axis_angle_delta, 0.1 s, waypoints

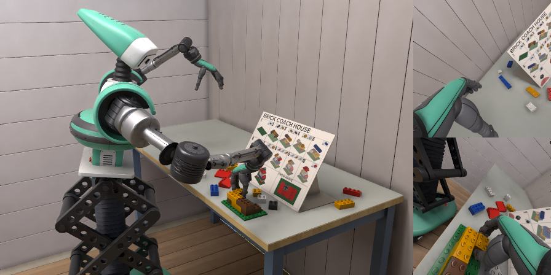R 453 -174 797, 0 -1 -100, -24 97 -1, 25, tips 15 25 124, 24 65 125, 6 66 125, -10 43 56, -22 42 51. L 448 312 1113, 0 0 -100, -100 -1 0, 96, tips 15 12 123, 21 -106 124, 4 -106 125, -13 -107 122, -28 -104 102. Base. Camera 49 -1446 1426, 20 93 -30, 98 -22 -1

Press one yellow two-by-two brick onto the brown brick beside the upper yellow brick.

right position: 0.0 0.0 -0.2; rotation: -0.30 0.70 -0.64 0.9; gripper: 1.0; thumb: 0.3 3.0 -1.1; index: -0.2 -1.6 -0.5; middle: -0.1 -1.5 -0.6; ring: 0.0 0.0 0.0; little: 0.0 0.0 0.1
left position: 0.0 0.0 0.0; rotation: 0.06 -0.13 -0.99 0.5
base: 0.0 0.0 0.0
